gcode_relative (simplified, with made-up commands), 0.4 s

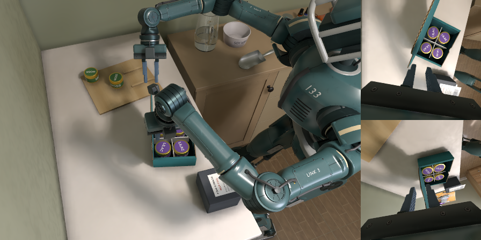R 580 -159 194, 2 58 -81, -100 3 0, 26. L 551 103 228, 8 -19 -98, -98 -19 -4, 26. Base. Camera 574 590 961, -9 -59 -80, -100 9 4

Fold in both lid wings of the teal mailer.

T2 G91 G1 X27.2 Y11.8 Z-6.5 A2.3 B2.7 C-9.6 S25.8
